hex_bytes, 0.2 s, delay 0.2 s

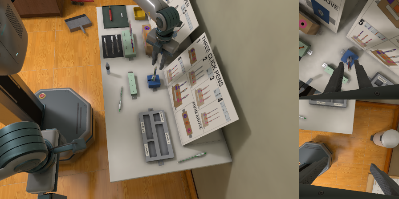R -194 635 101, 0 100 0, 12 0 -99, 128. L 100 780 607, -2 100 -2, 81 0 -58, 31. Camera 922, 7 88 47, 100 -8 0

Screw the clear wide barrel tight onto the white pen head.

80080080080080080000073F60F8157E080D638B8B
